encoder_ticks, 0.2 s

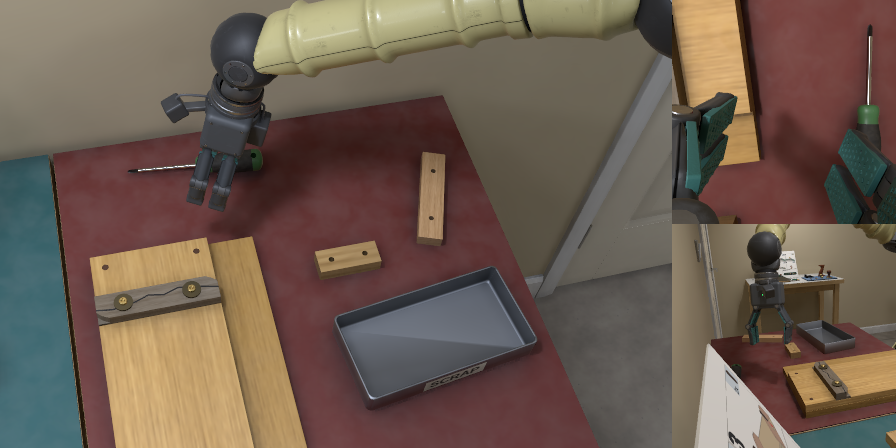R joints 117 21 42 80 -50 -51 -5, 901 -92 132, 11 17 -98, 67 -74 -5, 80. Torso joints 662. Base. Camera 274 316 1099, 39 -41 -82, -64 -77 8
3377,2283,2527,2962,1478,1470,1992,80,662,0,0,2048

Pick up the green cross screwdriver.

3347,2322,2547,2923,1467,1468,1876,80,662,0,0,2048
